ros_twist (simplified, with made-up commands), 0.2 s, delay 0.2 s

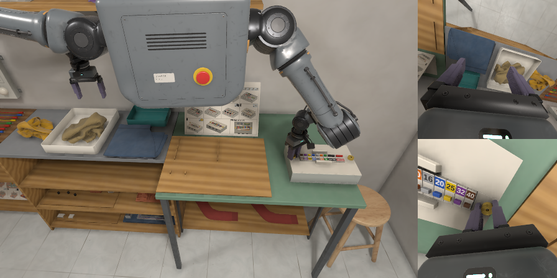R 200 -463 78, 0 0 -100, -49 87 0, 24. L 310 436 378, 0 0 -100, 0 100 0, 94. Base. Camera -668 -65 926, 77 0 -64, -2 -100 -3

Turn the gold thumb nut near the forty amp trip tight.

right_twist: {linear: {x: 0.000, y: 0.000, z: 0.000}, angular: {x: 0.04, y: 0.04, z: -1.91}}
right_gripper: {position: 0.000}
left_twist: {linear: {x: 0.000, y: 0.000, z: 0.000}, angular: {x: 0.00, y: 0.00, z: 0.00}}
left_gripper: {position: 0.094}
cmd_vel: {linear: {x: 0.000, y: 0.000}, angular: {z: 0.00}}
